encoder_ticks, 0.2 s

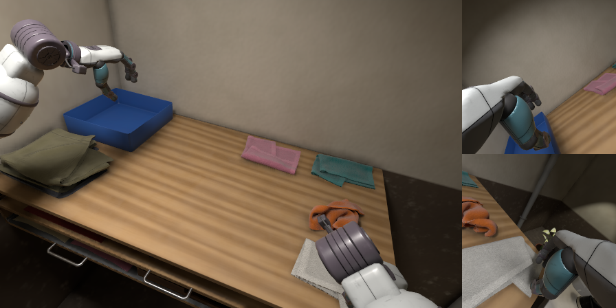R joints 30 64 -19 128 26 -111 96, 535 -468 76, 2 -4 -100, 42 -91 5, 40, tips 21 28 153, 30 88 155, 6 88 155. L joints 57 46 -12 116 40 -78 21, 757 333 332, 42 -2 -91, -90 12 -42, 66, tips 21 -15 153, 30 -101 155, 6 -101 154. Torso joints 516. Base. Camera 118 -246 683, 77 25 -58, 36 -93 9
2385,2771,1836,3509,2343,788,3145,40,21,28,153,30,88,155,6,88,155,2702,2572,1909,3372,2507,1159,2292,66,21,-15,153,30,-101,155,6,-101,154,516,0,0,2048

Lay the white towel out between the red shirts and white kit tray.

2364,2759,1857,3489,2359,771,3180,40,21,27,153,30,88,155,6,88,155,2703,2573,1909,3371,2507,1159,2292,66,21,-14,153,29,-101,155,6,-102,154,516,0,0,2048
